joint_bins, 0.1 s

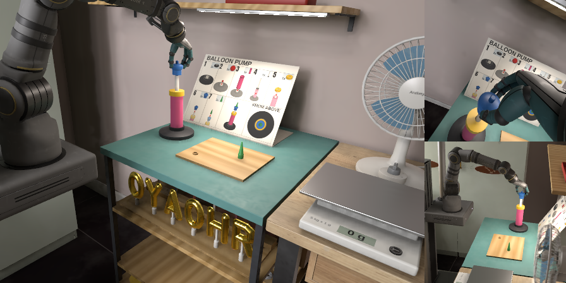R joints 69 17 60 95 8 40 -2, 546 -58 1138, 6 36 -93, 98 -17 -1, 35, tips 13 15 104, 17 63 105, 3 62 105. Torso joints 580. Base. Camera -267 -778 1300, 76 53 -38, 58 -81 5

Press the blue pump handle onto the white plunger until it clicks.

128 128 128 129 128 127 127 61 128 128 128 128 128 128 128 128 128 128 128 128 128
